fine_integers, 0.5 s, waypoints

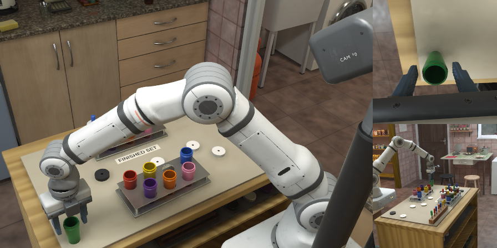R 393 501 975, 1 1 -100, 4 -100 -1, 57. Base. Camera -305 631 1815, 66 -44 -61, -53 -85 5
39299,50093,97481,-31347,-700,-136,5744,0,0,0

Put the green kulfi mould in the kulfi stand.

39261,50086,96935,-31343,-702,-141,4439,-3,2,-3
